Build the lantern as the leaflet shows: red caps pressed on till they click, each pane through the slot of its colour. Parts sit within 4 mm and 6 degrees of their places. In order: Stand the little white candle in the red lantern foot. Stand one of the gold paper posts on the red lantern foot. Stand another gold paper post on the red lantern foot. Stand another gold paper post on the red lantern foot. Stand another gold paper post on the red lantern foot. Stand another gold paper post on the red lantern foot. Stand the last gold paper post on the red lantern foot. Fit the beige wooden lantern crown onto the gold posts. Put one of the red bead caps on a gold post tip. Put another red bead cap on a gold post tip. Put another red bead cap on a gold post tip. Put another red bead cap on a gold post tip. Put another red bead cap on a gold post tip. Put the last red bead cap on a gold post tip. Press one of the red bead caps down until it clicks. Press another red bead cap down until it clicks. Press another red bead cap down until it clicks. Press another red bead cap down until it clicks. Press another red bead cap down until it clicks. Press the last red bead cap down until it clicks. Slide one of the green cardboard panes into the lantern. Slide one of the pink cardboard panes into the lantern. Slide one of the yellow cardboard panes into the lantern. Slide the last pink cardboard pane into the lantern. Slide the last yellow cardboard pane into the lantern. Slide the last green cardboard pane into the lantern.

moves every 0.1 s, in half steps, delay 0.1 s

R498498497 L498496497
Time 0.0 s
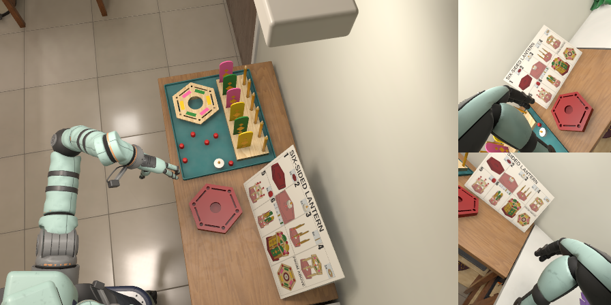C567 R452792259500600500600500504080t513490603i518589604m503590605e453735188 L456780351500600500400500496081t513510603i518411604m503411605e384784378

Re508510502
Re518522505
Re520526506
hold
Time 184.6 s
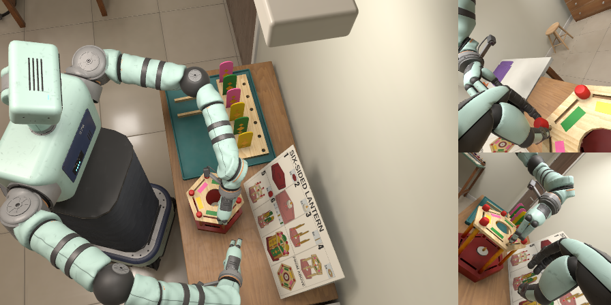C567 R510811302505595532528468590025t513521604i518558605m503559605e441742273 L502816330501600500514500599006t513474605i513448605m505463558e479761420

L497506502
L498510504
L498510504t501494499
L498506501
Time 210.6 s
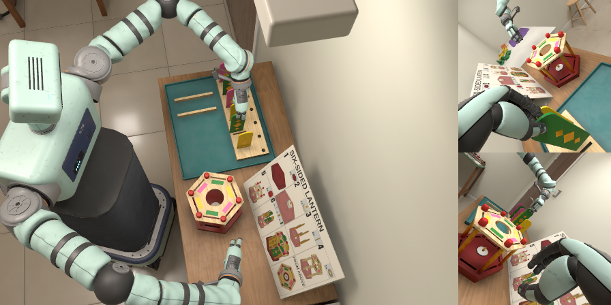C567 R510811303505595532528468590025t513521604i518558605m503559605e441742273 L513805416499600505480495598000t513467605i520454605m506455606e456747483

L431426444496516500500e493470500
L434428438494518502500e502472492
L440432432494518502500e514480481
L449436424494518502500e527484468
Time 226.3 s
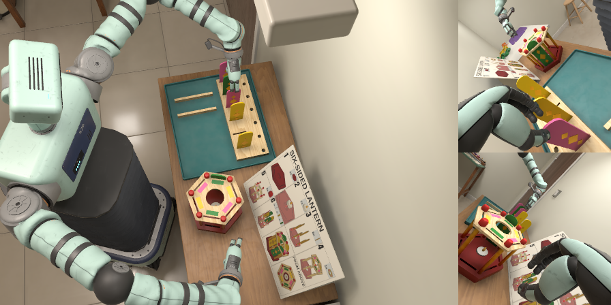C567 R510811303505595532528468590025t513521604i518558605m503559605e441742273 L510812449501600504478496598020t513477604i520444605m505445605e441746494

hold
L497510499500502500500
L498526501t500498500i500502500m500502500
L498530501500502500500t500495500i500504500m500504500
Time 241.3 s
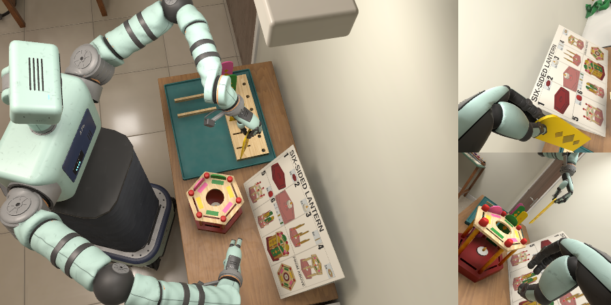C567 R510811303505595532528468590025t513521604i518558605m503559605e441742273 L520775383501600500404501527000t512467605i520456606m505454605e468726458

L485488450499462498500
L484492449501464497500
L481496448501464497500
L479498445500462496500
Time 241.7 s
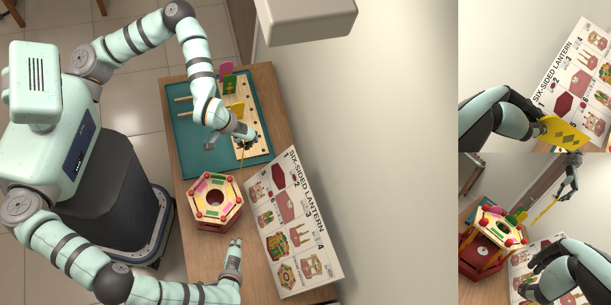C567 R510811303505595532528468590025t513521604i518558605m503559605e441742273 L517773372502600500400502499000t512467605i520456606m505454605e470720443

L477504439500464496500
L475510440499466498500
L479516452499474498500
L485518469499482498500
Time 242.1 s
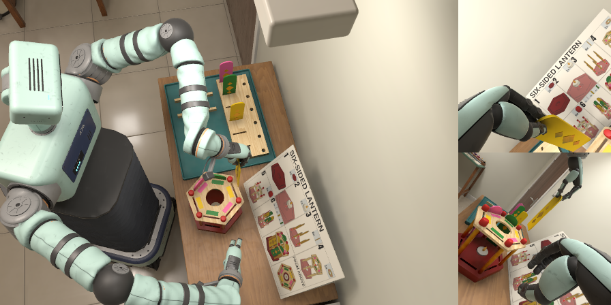C567 R510811302505595532528468590025t513521604i518558605m503559605e441742273 L513775359504600501404504472000t512467605i520456606m505454605e469715423

L492510488
hold
hold
L498496504500500500500
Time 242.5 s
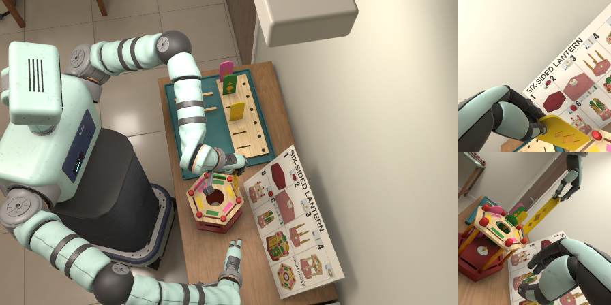C567 R510811302505595532528468590025t513521604i518558605m503559605e441742273 L511778354504600501407505464000t512467605i520456606m505454605e469716416

hold
L498498501
L498500501500492500500
L497500499500484500500
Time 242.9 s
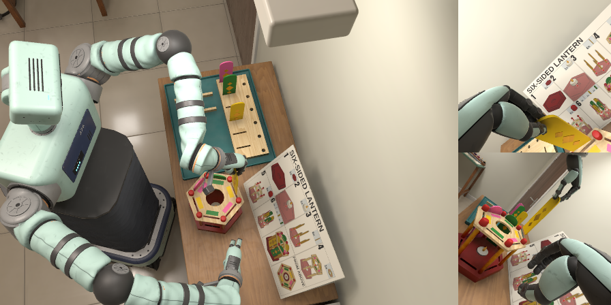C567 R510811302505595532528468590025t513521604i518558605m503559605e441742273 L511778354504600501407505464000t512467605i520456606m505454605e469716416

L497498499500482500500
L498502501500484500500
L498512501499490498500
L497524502
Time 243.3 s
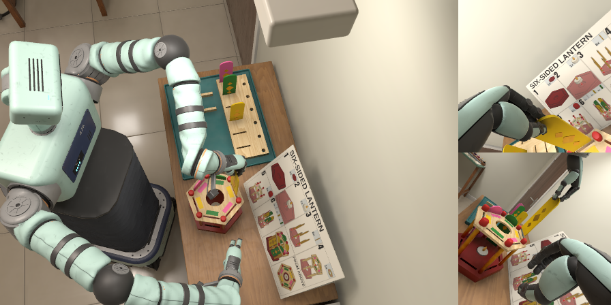C567 R510811302505595532528468590025t513521604i518558605m503559605e441742273 L511778354504600502412504453000t512467605i520456606m505454605e468715411

L498522504500500500500
L499516503
L499516503
L497518502
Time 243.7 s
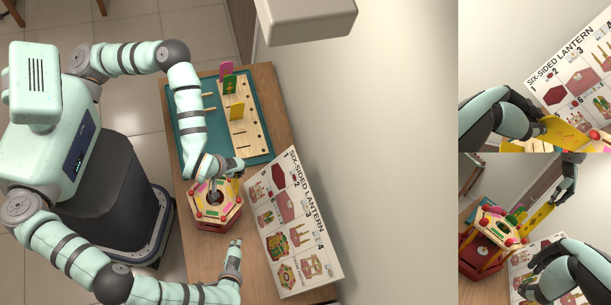C567 R510811302505595532528468590025t513521604i518558605m503559605e441742273 L511784354504600502413505451000t512467605i520456606m505454605e469718410

L497512502
hold
hold
hold
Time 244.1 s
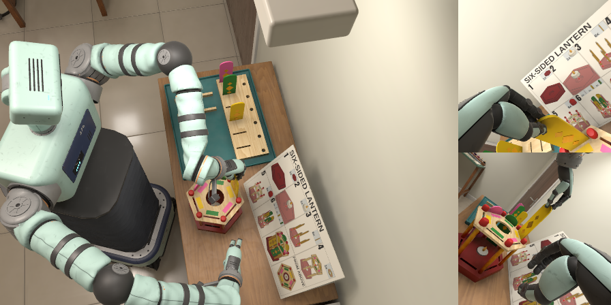C567 R510811302505595532528468590025t513521604i518558605m503559605e441742273 L511787354504600502413505451000t512467605i520456606m505454605e469719410

hold
hold
L499496506
hold
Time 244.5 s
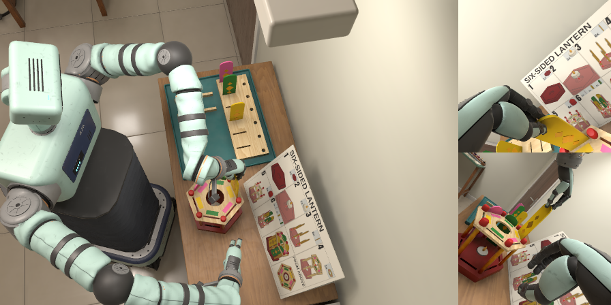C567 R510811302505595532528468590025t513521604i518558605m503559605e441742273 L511787354504600502413505451000t512467605i520456606m505454605e469719410

hold
L498498504
hold
L498500504
L498510504
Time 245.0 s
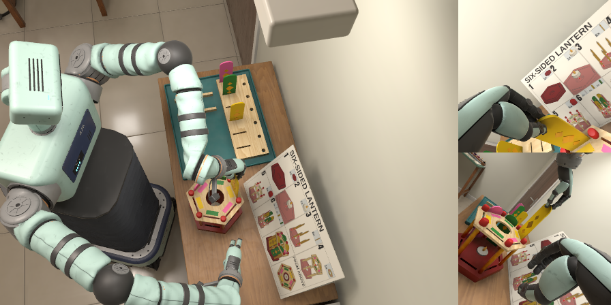C567 R510811302505595532528468590025t513521604i518558605m503559605e441742273 L511787354504600502413505451000t512467605i520456606m505454605e469719410

L497524507497498499500
L497548507
L498568504499500498500
L498578501
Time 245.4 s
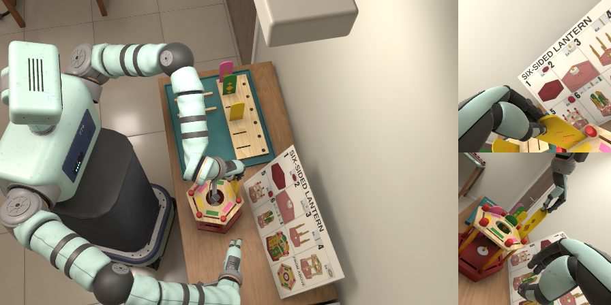C567 R510811302505595532528468590025t513521604i518558605m503559605e441742273 L511793355504600501413504451000t512467605i520456606m505454605e471722410

L498578501
L496568500
L497554502
L497536502
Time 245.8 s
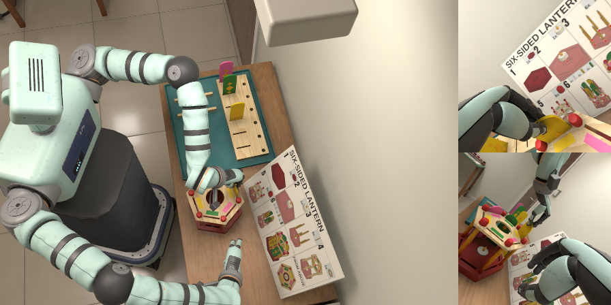C567 R510811302505595532528468590025t513521604i518558605m503559605e441742273 L511810354505600501413505451000t512467605i520456606m505454605e474732407

L498522504
L498516504
L498518501
L500510500
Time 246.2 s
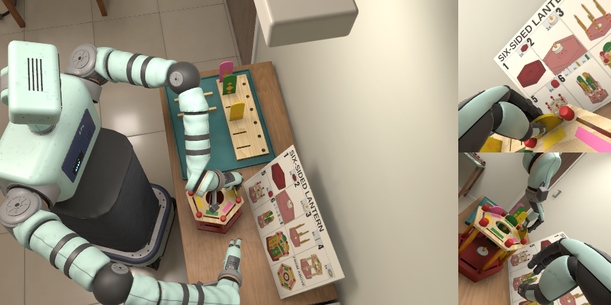C567 R510810302505595532528468590025t513521604i518558605m503559605e441742273 L511816355505600501413505451000t511467605i520456606m505454605e474736406

hold
hold
L498500504
hold
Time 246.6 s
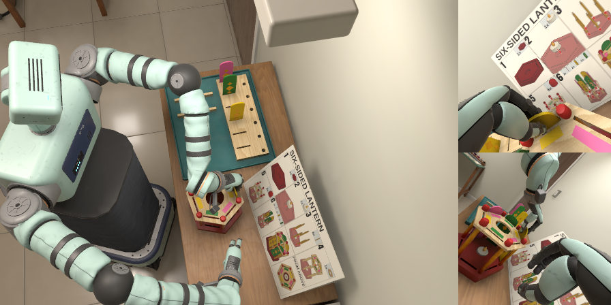C567 R510811302505595532528468590025t513521604i518558605m503559605e441742273 L511818354505600501413505451000t511467605i520456606m505454605e474737405

Lt502494498i499504498
Lt501498499i500502499m500501499
Lt500501500i500499500m500499500
Lt500501500i500498500m500498500
Lt500501500i500497500m500497500
Lt500502500i500497500m500497500
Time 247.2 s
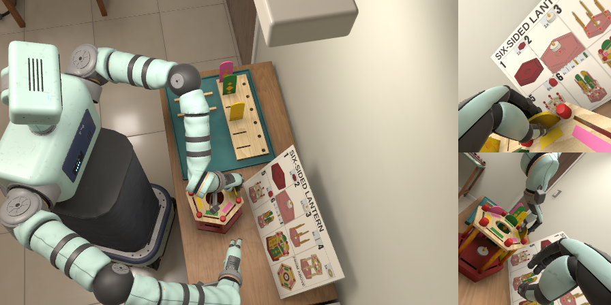C567 R510811302505595532528468590025t513521604i518558605m503559605e441742273 L511818354505600501413505451003t511469605i521455606m505453605e475737405

Lt500505500i500493500m500495500
Lt501504500m500497501
Li500496500
hold
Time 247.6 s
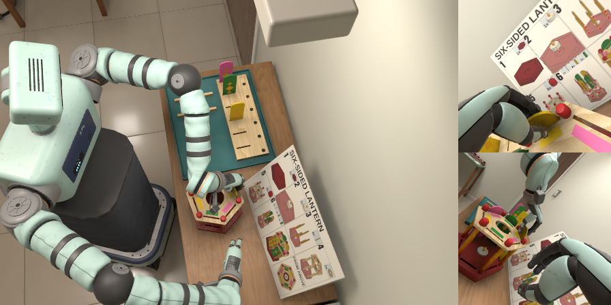C567 R510811302505595532528468590025t513521604i518558605m503559605e441742273 L511818354505600501413505451011t511472605i520449605m505448605e475737405

L499494503m500501500
L499482503498500501500t501500500
L499472503497502502500
L497478502
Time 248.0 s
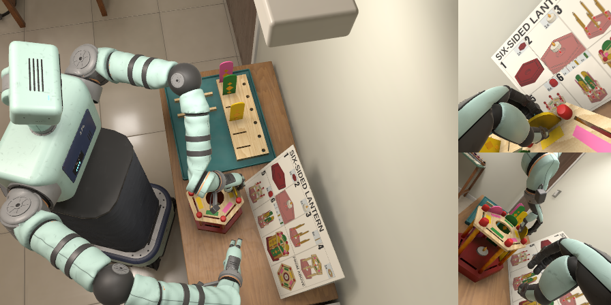C567 R510811302505595532528468590025t513521604i518558605m503559605e441742273 L511817354505600501413504451013t512473605i521448605m505448606e474736406

L497490502498500501500
hold
Lt500496500i499503500m500503500
Lt500494500i499506500m500505500
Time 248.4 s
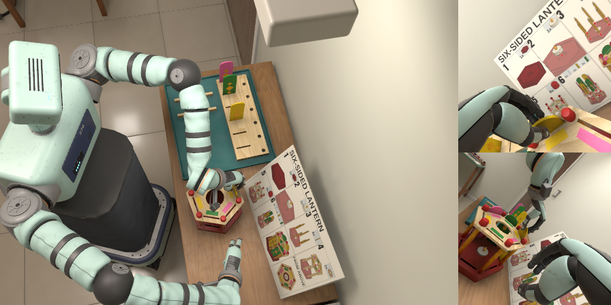C567 R510811302505595532528468590025t513521604i518558605m503559605e441742273 L511814354504600499413503451013t513473605i521448605m505449606e474734407

Lt500494500m500506500
Lt500494500i500506500m500506500
Li500505500m500502500
Lt500494498i500502499m500502498
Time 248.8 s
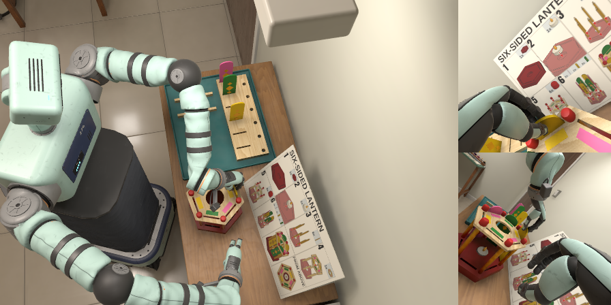C567 R510811302505595532528468590025t513521604i518558605m503559605e441742273 L511814354504600499413503451002t513468605i520454606m505453606e474734407

Lt501490496i499503498m500504497
hold
Lt501490496i499505498m500507497
Lt501490497
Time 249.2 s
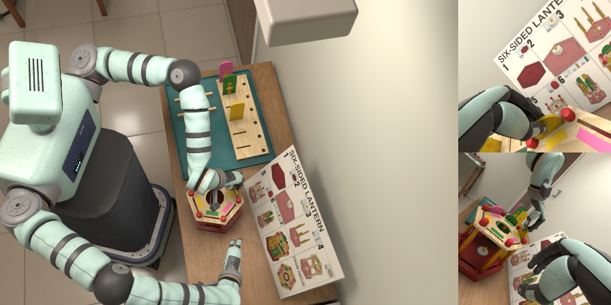C567 R510811302505595532528468590025t513521604i518558605m503559605e441742273 L511814354504600499413503451000t513467605i520455605m505453606e474734407

hold
hold
L499492503
L499488503
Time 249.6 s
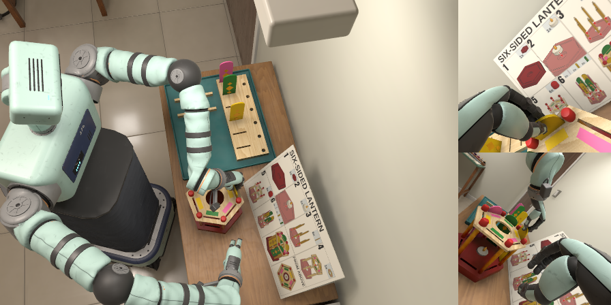C567 R510811302505595532528468590025t513521604i518558605m503559605e441742273 L511814354504600499413503451000t513467605i520455605m506454605e474734407

hold
hold
hold
L497498502499504498500
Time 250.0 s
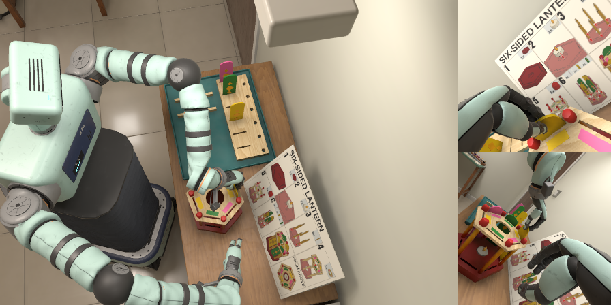C567 R510811302505595532528468590025t513521604i518558605m503559605e441742273 L511813354504600499413503451000t513467605i520455605m506454605e474734408

L498500504496506498500
L498502504497504499500
L498506504
L498516504
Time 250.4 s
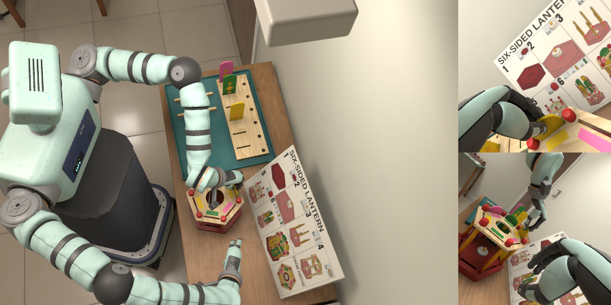C567 R510811302505595532528468590025t513521604i518558605m503559605e441742273 L511814355504600498411503454000t513467605i520455605m506454605e475734409

L498520501
L498518501
hold
Lt503489496i499504499
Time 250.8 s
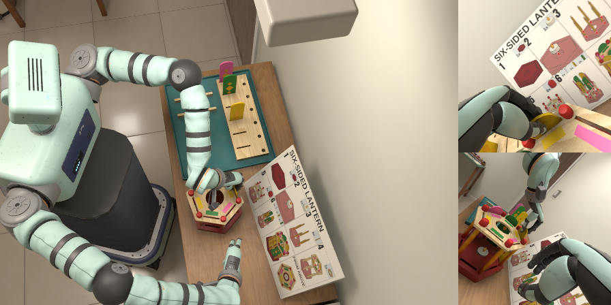C567 R510810302505595532528468590025t513521604i518558605m503559605e441742273 L511817355505600498411503454000t512467605i520455605m506455605e475736408

hold
Lt503492498i499503499m499504499
Lt501497499i500501499m500501499
Lt500501500i500499500m500499500
Lt500501500
Lt500502500i500498500m500498500
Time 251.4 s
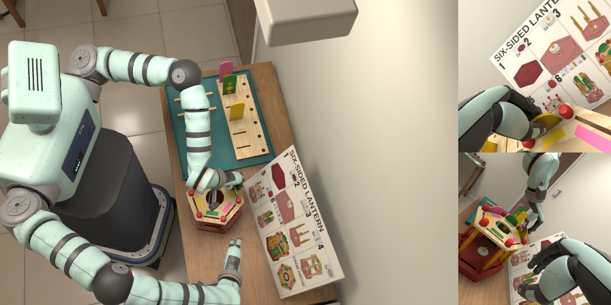C567 R510811303505595532528468590025t513521604i518558605m503559605e441742273 L511817355504600498411503454001t512468605i520455605m506454605e475736408

Lt500502500i500497500m500497500
Lt500506500i500494500m500494500
Lt501504500i500495500m500496500
Li500497500
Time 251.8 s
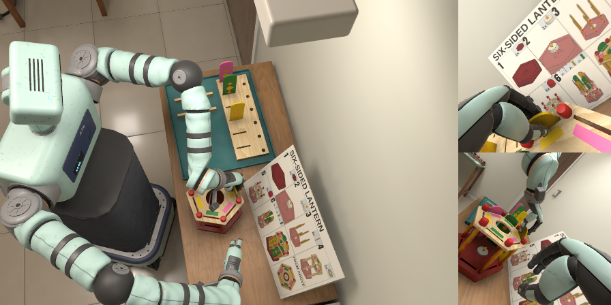C567 R510811302505595532528468590025t513521604i518558605m503559605e441742273 L511818355504600498411503454008t512471605i520451605m506450605e475737408

Lm499500500
L498494501
L498484501500502500500
L498474501501502502500
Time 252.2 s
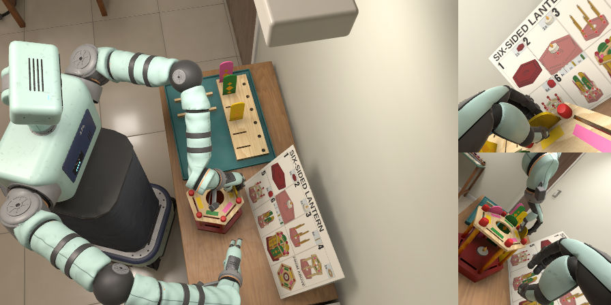C567 R510811302505595532528468590025t513521604i518558605m503559605e441742273 L511817354504600498411503454013t513473605i520449605m505448605e475736408

L498480501
hold
hold
Lt500495499i500503500m500502500
Lt500493499i500505500m500505500
